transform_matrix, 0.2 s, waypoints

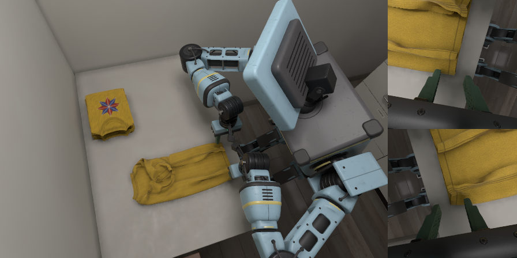R 313 -75 70, 0 17 -99, 100 -1 0, 42. L 310 75 70, 1 -16 -99, -100 -1 -1, 42. Base. Camera 646 291 1053, -21 -40 -89, -95 30 8
right matrix: 0.014 1.000 -0.001 0.313 0.986 -0.014 0.166 -0.075 0.166 -0.004 -0.986 0.070; gripper: 0.042
left matrix: 0.004 -1.000 0.008 0.310 -0.986 -0.005 -0.164 0.075 0.164 -0.007 -0.986 0.070; gripper: 0.042
base: 0.000 0.000 0.000

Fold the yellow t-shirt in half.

right matrix: 0.017 1.000 0.000 0.312 0.986 -0.017 0.166 -0.072 0.166 -0.002 -0.986 0.026
left matrix: 0.004 -1.000 0.009 0.309 -0.986 -0.005 -0.166 0.071 0.166 -0.009 -0.986 0.025
